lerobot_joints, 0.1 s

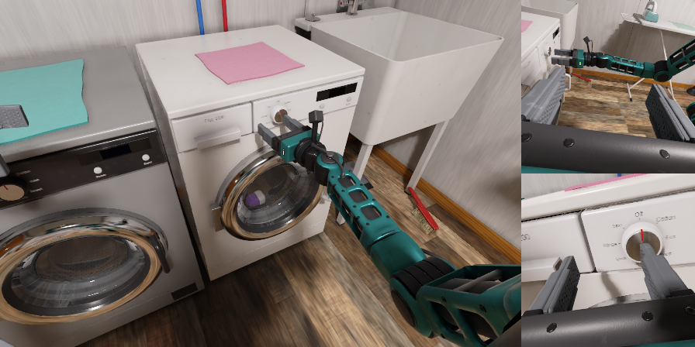R joints 19 18 2 71 -81 14 -83, 659 -345 778, 99 10 -1, 10 -99 0, 71. L joints 41 25 -10 88 112 -90 125, 481 116 991, -7 -99 -13, -100 7 1, 94. Torso joints 94. Camera 115 -37 1174, 66 -33 -67, -44 -90 0
{"right_j1.pos": 18.7, "right_j2.pos": 18.0, "right_j3.pos": 2.4, "right_j4.pos": 70.8, "right_j5.pos": -80.6, "right_j6.pos": 14.1, "right_j7.pos": -83.0, "right_grip.pos": 76, "left_j1.pos": 40.9, "left_j2.pos": 25.4, "left_j3.pos": -9.6, "left_j4.pos": 88.2, "left_j5.pos": 111.9, "left_j6.pos": -89.7, "left_j7.pos": 125.5, "left_grip.pos": 100, "t1.pos": 94.0}

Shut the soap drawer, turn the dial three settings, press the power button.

{"right_j1.pos": 21.8, "right_j2.pos": 15.6, "right_j3.pos": 8.9, "right_j4.pos": 64.6, "right_j5.pos": -76.5, "right_j6.pos": 16.5, "right_j7.pos": -91.7, "right_grip.pos": 94, "left_j1.pos": 40.9, "left_j2.pos": 25.4, "left_j3.pos": -9.6, "left_j4.pos": 88.1, "left_j5.pos": 111.9, "left_j6.pos": -89.8, "left_j7.pos": 125.4, "left_grip.pos": 100, "t1.pos": 94.1}
